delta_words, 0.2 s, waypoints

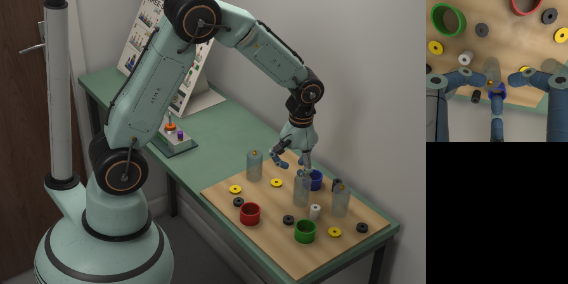R 204 1011 1264, -2 100 0, -35 -1 94, 34, tips 0 -25 133, 22 12 132, -22 13 132. Base. Camera 1991, -1 59 81, 100 1 0

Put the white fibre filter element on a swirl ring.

R right 34 down 26 near 34 ccw 1 tipright 1t500500500i500500500m499500500 B500500500
